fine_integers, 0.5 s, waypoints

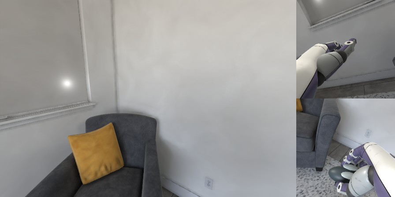R 271 -131 689, 45 17 -88, 70 -68 22, 33, tips 15 22 124, 21 69 125, 4 70 125, -13 66 122, -28 81 109. L 520 440 972, 54 10 -83, -56 -70 -45, 17, tips 69 -88 86, 30 -116 117, 6 -124 124, -19 -116 119, -43 -99 102. Base. Head -20 12. Camera 137 -32 1445, 92 -33 -20, -33 -94 0
27137,-13072,68909,27483,12489,7690,3282,1500,2161,12406,2133,6862,12543,396,7024,12525,-1259,6593,12159,-2778,8051,10918,51978,44023,97221,-25475,10174,-6987,1693,6865,-8780,8615,2999,-11572,11700,552,-12373,12402,-1925,-11591,11899,-4280,-9883,10224,0,0,0,-3413,2014

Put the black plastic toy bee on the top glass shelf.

27193,-13050,68895,27487,12489,7664,1804,1594,4267,11826,2061,5821,12314,467,6433,12393,-1233,6331,12084,-2770,8030,10920,52056,44054,97160,-25488,10182,-6978,1652,6867,-8779,8611,3029,-11518,11724,550,-12390,12395,-1923,-11609,11891,-4281,-9839,10194,-9595,-6657,-159,-3422,2028
